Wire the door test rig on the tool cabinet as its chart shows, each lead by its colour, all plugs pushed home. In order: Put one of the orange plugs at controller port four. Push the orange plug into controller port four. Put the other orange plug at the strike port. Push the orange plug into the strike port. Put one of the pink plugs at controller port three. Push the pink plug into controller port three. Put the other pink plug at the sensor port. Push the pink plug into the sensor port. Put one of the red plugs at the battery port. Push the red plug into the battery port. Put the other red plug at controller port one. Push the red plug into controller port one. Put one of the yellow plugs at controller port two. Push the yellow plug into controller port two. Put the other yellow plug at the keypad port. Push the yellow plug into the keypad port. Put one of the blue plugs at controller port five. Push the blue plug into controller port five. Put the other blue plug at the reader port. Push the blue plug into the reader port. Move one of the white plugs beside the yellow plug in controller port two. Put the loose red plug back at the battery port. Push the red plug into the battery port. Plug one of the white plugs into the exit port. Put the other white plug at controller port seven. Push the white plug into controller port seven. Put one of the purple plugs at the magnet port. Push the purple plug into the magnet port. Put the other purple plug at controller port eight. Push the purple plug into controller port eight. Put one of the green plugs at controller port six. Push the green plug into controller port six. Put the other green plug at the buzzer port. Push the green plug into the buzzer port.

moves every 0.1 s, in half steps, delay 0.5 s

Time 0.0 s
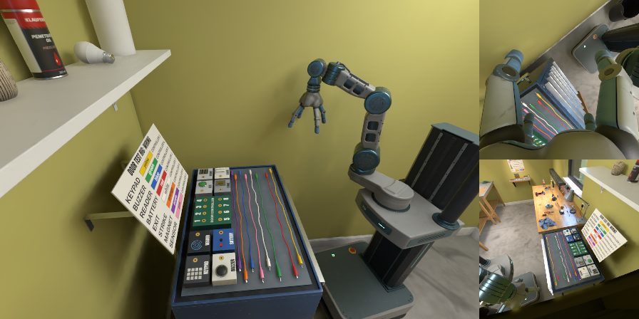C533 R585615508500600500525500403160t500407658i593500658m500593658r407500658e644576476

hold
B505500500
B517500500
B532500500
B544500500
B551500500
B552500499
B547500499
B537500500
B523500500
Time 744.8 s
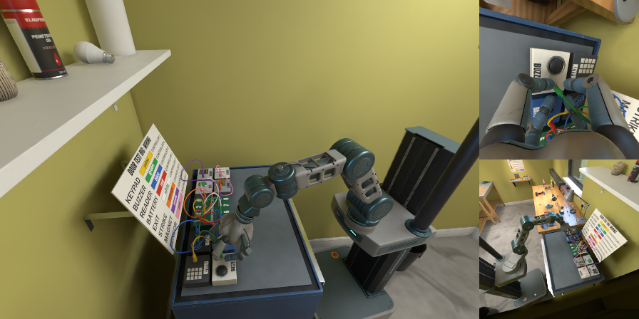C533 R485659356458590490422469555031t500475657i525500657m500525657r476500658e581588384

Rt500505500i495500500m500496500r506500499
Rt500505500i495500500m500496500r506500500
Rt500505500i500500499m500496501r501500500
Rt500500499i500500499m500496500r500500499
Rt500509495i484500492m500488494r515500492
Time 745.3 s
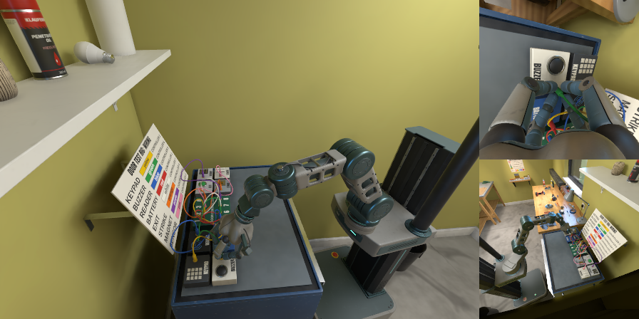C533 R485659356457590490422469555016t500484658i517500658m500519657r485500658e581588384

Rt500520487i468500480m500472480r531500479
Rt500529480i457500467m500461467r542500466
Rt500528480i458500466r542500465
hold
hold
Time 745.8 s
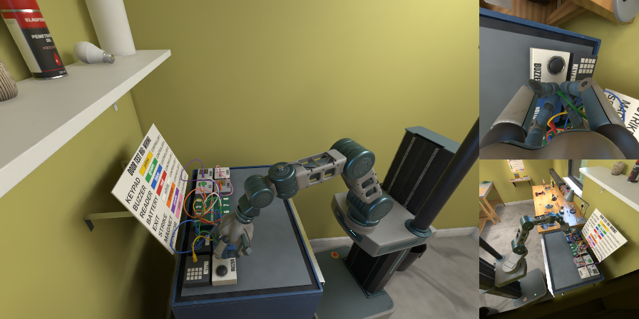C533 R485659356458590490422469555009t500487658i516500658m500515658r487500658e581588384

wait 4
R498500499
R496502499
R496506499
R496508499
R496510499
R496514499
R496518499t500526482m500462468
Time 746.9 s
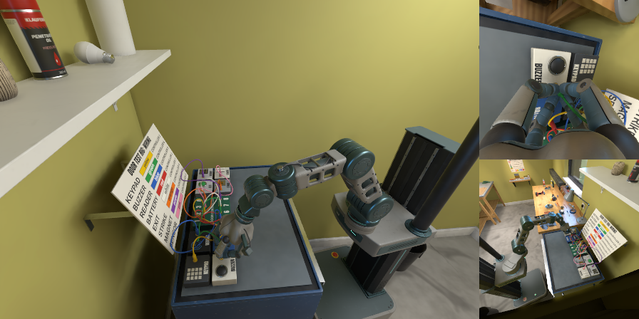C533 R485659356458590490422470555004t500489656i513500657m500513657r490500657e581588384

R496522499
R496524499
R496528499
R496532499t500527481
R496502499
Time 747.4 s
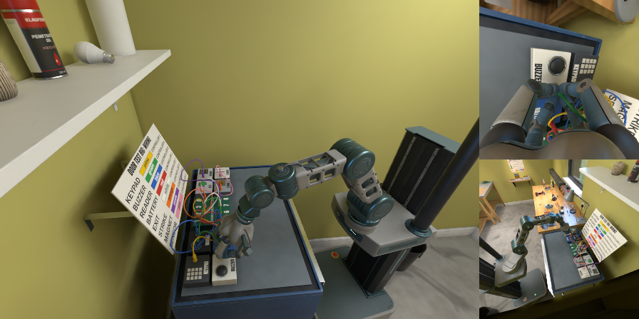C533 R485660356457590490422469555004t500490656i513500657m500513657r490500657e580588384

hold
hold
hold
hold
hold
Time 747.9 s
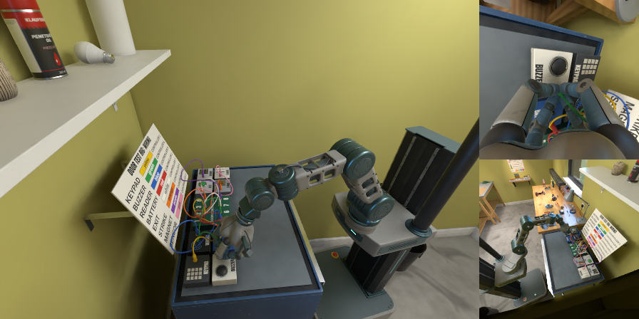C533 R485661356457590490422469555004t500490656i513500657m500513657r490500657e580588384

R500500500500500500500
hold
hold
hold
Rt500522486i465500475m500468476r534500474
Rt500509495i486500492m500487492r514500492
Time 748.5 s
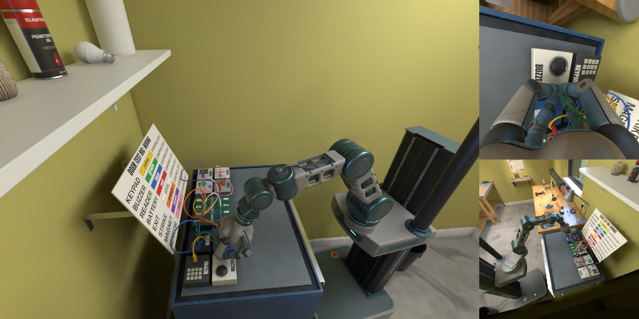C533 R485661356458590490422470554004t500490656i513500657m500513657r490500657e580588384

Rt500499500i501500500m500501500r499500500
Rt500497500i503500500m500503500r497500500
Rt500495500i504500500m500504500r496500500
Rt500484500i515500499m500515499r482500499
Rt500483501i516500500m500516500r481500500
Rt500488501i511500500m500511500r486500500
Rr495500500
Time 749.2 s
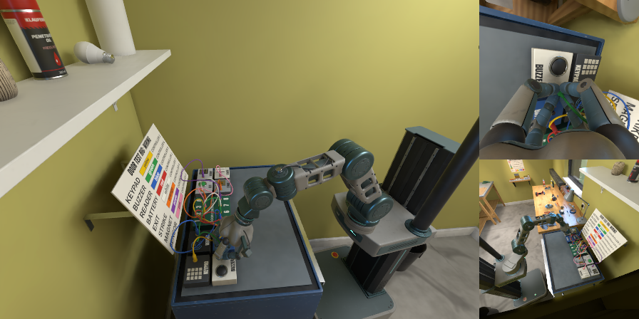C533 R485661356458590490422470554008t500488657i515500658m500515657r488500657e580588384

hold
hold
hold
hold
hold
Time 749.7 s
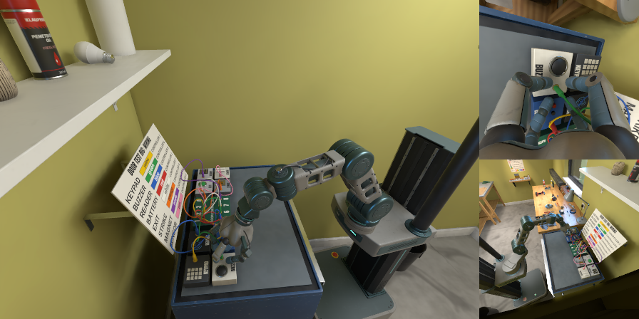C533 R485661356458590490422470554040t500470657i530500658m500530657r470500657e580588384

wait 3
R500496500
R500492500501500502500
R502486501
R509482502
R514474504
R516466504
R520458505
R522454504
R522452506
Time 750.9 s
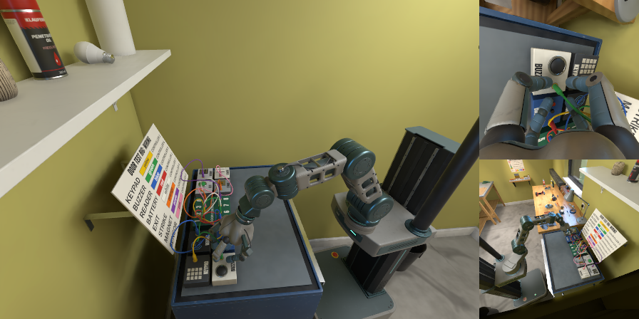C533 R486659356457590490422469554040t500470657i530500658m500530657r470500657e581588384

R522454504
R518464503
R511474503
R505486503
hold
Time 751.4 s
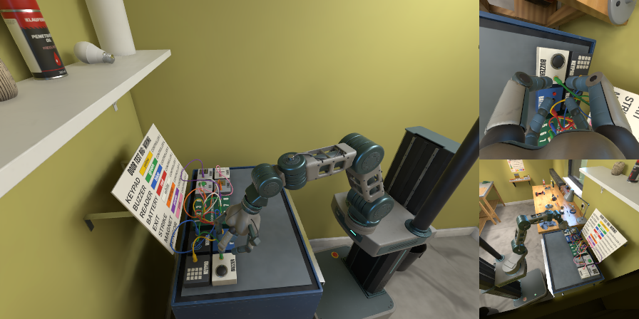C533 R491649357457590490422469554040t500470657i530500658m500530657r470500657e586584385

hold
hold
R511496503499500502500t500489500i511500500m500511500r489500500
R525488508499500504500t500482500i517500500m500518500r483500500
R548478516500500506500i516500500
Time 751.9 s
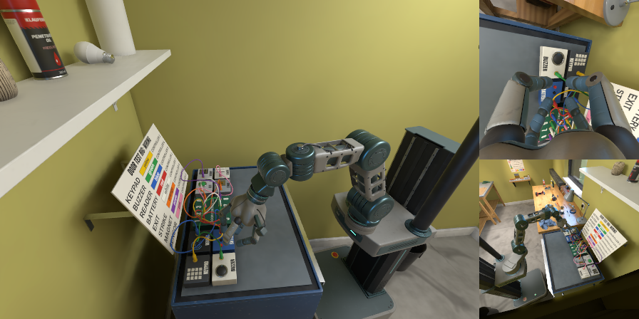C533 R494642358457590490422469554040t500470657i530500658m500530657r470500657e590582387

R562472522500500508500
R572468536503500510500
R576470549502502508500m500501500
R579478565502502506500
R576484578504502505500
R577486589505502505500
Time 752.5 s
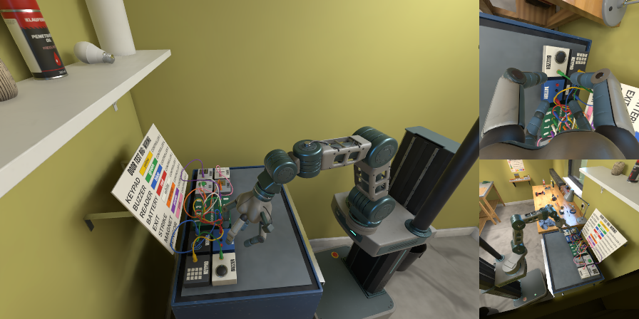C533 R499639360455589490423467555070t500455658i543500658m500544657r457500657e597580388

R576488593505502503500e591514499
R573490590503502503500
R567490583503502503500
R551492565504500501500
R533496543504500499500
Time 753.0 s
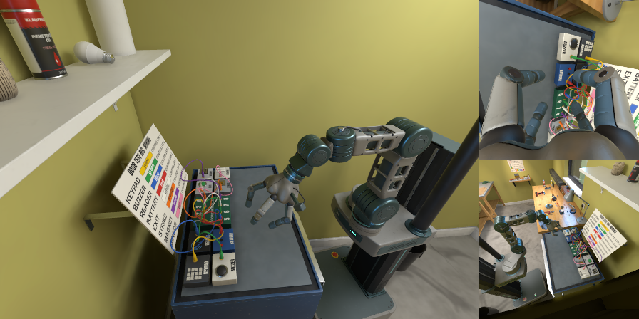C533 R519632374447585491426460555076t500452657i547500658m500547657r453500657e624576394

R517498522
hold
hold
R498500501
hold
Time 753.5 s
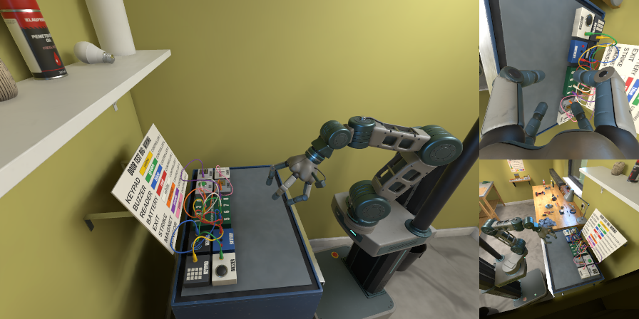C533 R536629396443582494429455554076t500452657i547500658m500547657r453500657e644582391

hold
hold
hold
hold
hold
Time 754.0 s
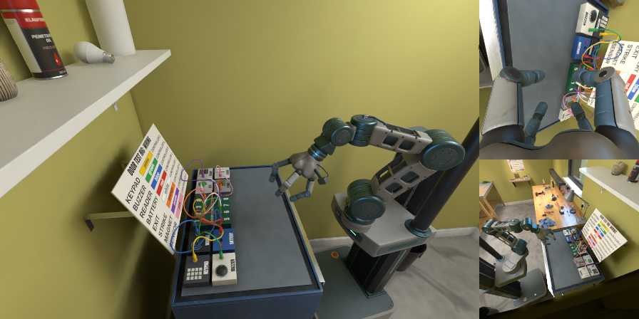C533 R538629399444582495429455554076t500452657i547500658m500547657r453500657e644584389

hold
hold
hold
hold
hold
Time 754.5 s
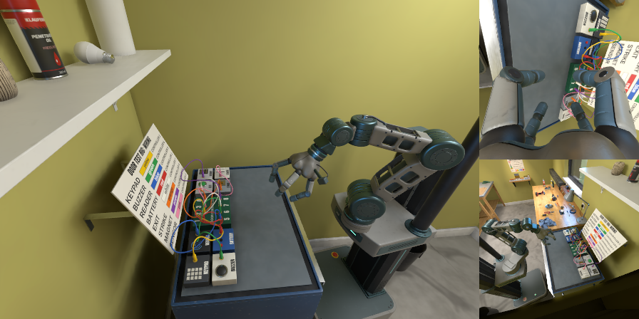C533 R538629399444582495429455554076t500452657i547500658m500547657r453500657e644584389

hold
hold
hold
hold
hold
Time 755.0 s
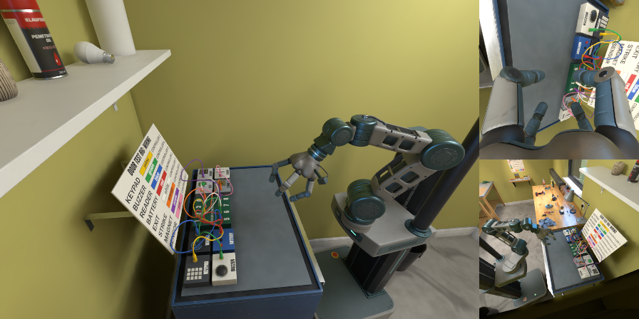C533 R538629399444582495429455554076t500452657i547500658m500547657r453500657e644584389

done
